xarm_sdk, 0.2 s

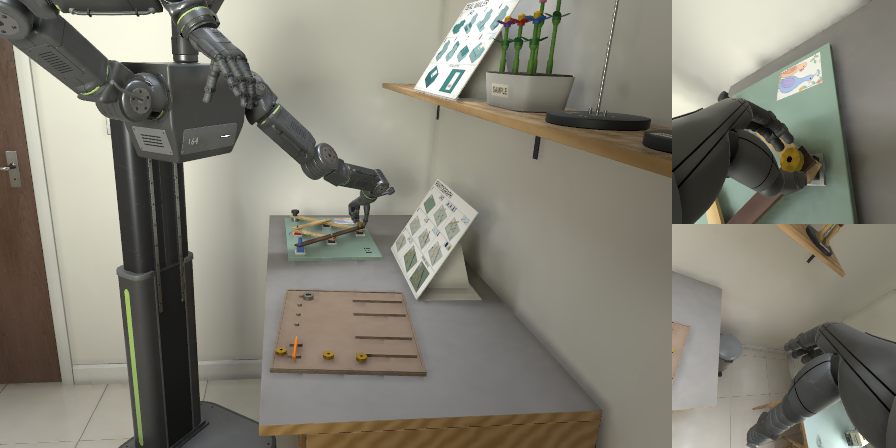R 453 -305 582, 0 0 -100, 100 0 0, 81, tips 13 -10 103, 18 89 104, 3 90 105, -11 90 102, -24 88 86. L 217 692 66, 0 0 -100, 92 -40 -1, 32, tips 13 -17 105, 20 -61 106, 5 -61 105, -8 -34 55, -18 -33 50. Base. Camera 1067 -1019 657, -46 83 -30, 87 50 3
right.set_servo_cartesian([453.1, -305.2, 581.7, -179.9, 0.0, 90.0])
right.set_gripper_position(850)
right.move_thumb(12.6, -10.4, 103.3)
right.move_index(17.7, 89.0, 104.3)
right.move_middle(3.3, 89.6, 105.3)
right.move_ring(-10.5, 89.9, 102.2)
right.move_little(-23.7, 87.8, 85.8)
left.set_servo_cartesian([216.9, 692.0, 65.6, -179.7, -0.1, 66.3])
left.set_gripper_position(335)
left.move_thumb(12.8, -16.9, 104.9)
left.move_index(19.6, -61.3, 105.6)
left.move_middle(4.9, -61.3, 105.1)
left.move_ring(-8.0, -33.8, 55.0)
left.move_little(-17.8, -32.8, 50.0)
base.move(0.0, 0.0, 0.0)

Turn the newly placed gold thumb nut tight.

right.set_servo_cartesian([453.3, -305.3, 581.6, -179.8, 0.0, 90.0])
left.set_servo_cartesian([217.4, 691.4, 65.0, -179.7, 0.0, 66.2])
left.set_gripper_position(256)
left.move_thumb(12.8, -22.4, 104.4)
left.move_index(19.6, -56.4, 105.1)
left.move_middle(4.9, -57.8, 105.1)
left.move_ring(-8.0, -33.8, 54.7)
left.move_little(-17.7, -32.8, 50.2)
